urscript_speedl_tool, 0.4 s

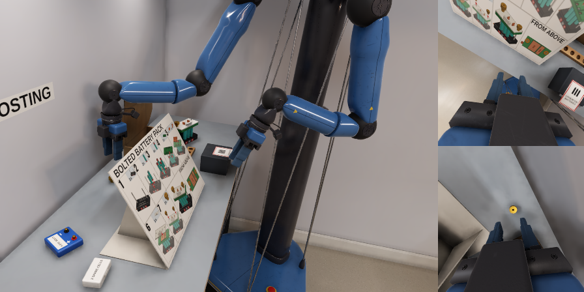R -319 534 962, -2 100 -1, -83 -1 55, 40. L 100 469 876, -42 91 -8, -18 0 98, 33. Base. Camera 652, 4 44 90, 100 -10 0

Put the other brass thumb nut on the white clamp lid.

speedl(in_tool([0.000, 0.017, 0.107, 0.01, -0.05, 0.00]), a=5) # right
rq_move(147) # right
speedl(in_tool([0.000, 0.000, 0.000, 0.00, 0.00, 0.00]), a=5) # left
rq_move(165) # left
set_base([0.000, 0.000, 0.000])
